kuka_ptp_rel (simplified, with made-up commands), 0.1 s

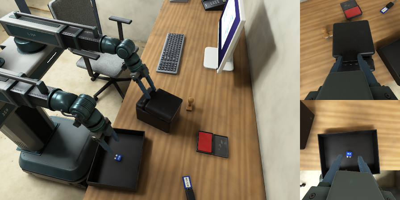R joints 5 38 58 0 -73 0, 614 -217 135, 29 -2 -96, -8 -100 0, 46. L joints -7 53 87 6 -60 -11, 702 74 157, 48 -14 -87, -28 -96 0, 44. Torso joints 635. Camera 842 -530 864, -15 61 -78, 97 23 -1

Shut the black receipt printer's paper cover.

L: PTP_REL {A1 -0.02, A2 2.1, A3 2.0, A4 -0.12, A5 -1.26, A6 0.17}
L: GRIP(38.8)
